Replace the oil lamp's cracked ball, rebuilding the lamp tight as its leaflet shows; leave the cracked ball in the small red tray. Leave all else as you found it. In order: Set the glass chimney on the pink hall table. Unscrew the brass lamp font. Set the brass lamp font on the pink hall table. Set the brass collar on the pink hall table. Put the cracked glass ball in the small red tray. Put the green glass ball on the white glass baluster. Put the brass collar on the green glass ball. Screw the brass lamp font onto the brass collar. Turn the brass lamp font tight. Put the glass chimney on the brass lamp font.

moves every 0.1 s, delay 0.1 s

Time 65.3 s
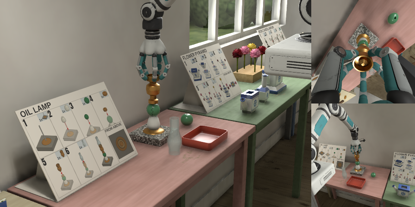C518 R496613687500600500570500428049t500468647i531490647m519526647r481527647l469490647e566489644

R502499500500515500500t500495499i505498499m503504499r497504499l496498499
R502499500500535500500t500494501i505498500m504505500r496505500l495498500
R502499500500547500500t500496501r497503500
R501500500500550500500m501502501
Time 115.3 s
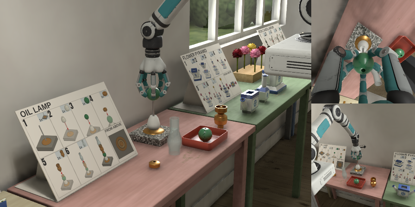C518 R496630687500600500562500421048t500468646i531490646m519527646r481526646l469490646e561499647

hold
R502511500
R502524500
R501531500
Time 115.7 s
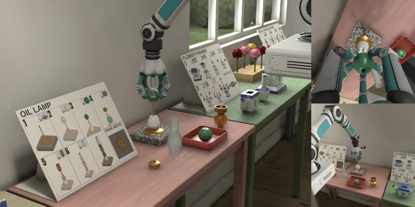C518 R496634687500600500562500421048t500468646i531490646m519527646r481526646l469490646e560501647

R501531500
R502524500
R502514500m489482490l520508490
R501505500
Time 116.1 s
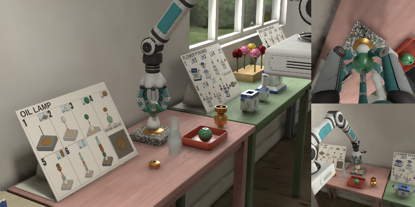C518 R496647687500600500562500421048t500468646i531490646m519527646r481526646l469490646e557510649

Rr512482490
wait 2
Rt500507497i489505496m494490496r506490496l511504496
Rt500499500i499500500m500500501r500500501l501500500
R501499500500499500500i501500500m500501500r500501500l499500500
hold
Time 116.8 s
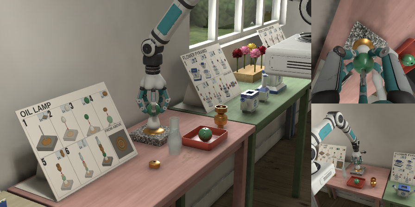C518 R496647687500600500562500421051t500467646i532490646m520528646r480527646l468490646e557511649

Rt500500499m500500499r500500499l500500499
R502499500500499500500t500499500i501500500m501500500r499500500l499500500
Rt500494500i505498500m503503500r497503500l495498500
R501497500t500490500i509497500m506507500r494507500l491497500
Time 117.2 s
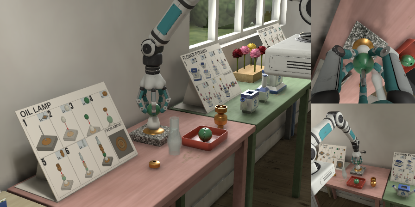C518 R496647687500600500563500422054t500466646i533489646m521529646r480528646l467490646e557511649

R501487500t500492500r495507500l492497500
R502475500i504498500m503504500r497504500l496498500
R502464500t500499501m500501501l499499501
R501459500
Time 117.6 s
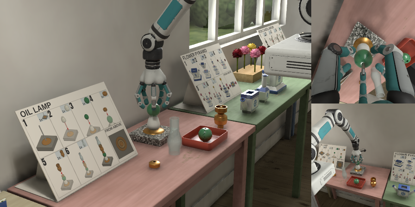C518 R496640687500600500563500422070t500457646i541487646m526535646r475535646l459487646e558507648

R501462497500498500500
R501470490499496500500
R501482475499494500500
R502492459500492500500
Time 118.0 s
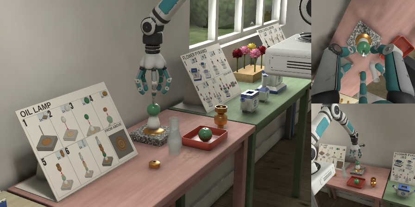C518 R496625684500600500566500425070t500457647i541486646m525535647r475535646l459487647e562496645

R502501449500491500500
R502507446500491500500
R502512447500492500500
R501514449500492500500
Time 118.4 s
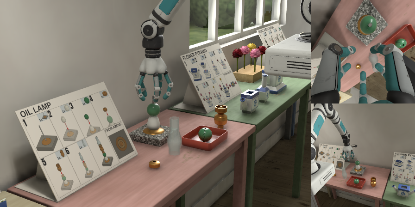C518 R497627661500600500576501434070t500457647i541486646m525535647r475535646l459487647e561490635

R502518450499492500500
R502521450499492500500
R502524451500492500500
R502527453500493500500
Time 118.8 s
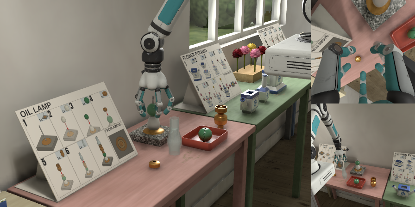C518 R497636639500600500583500444070t500457647i541486646m525535647r475535646l459487647e557491625

R503532457499493500500
R502535462499493501500
R502539470499494501500
R502541478500495500500
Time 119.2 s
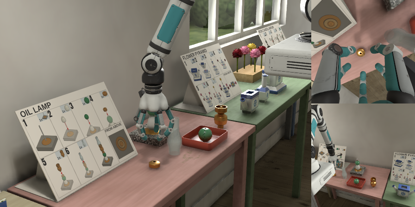C518 R497651621500600500588500453070t500457647i541486646m525535647r475535646l459487647e550499615

R501534488500496500500
R501523495
R502512500
R501504501
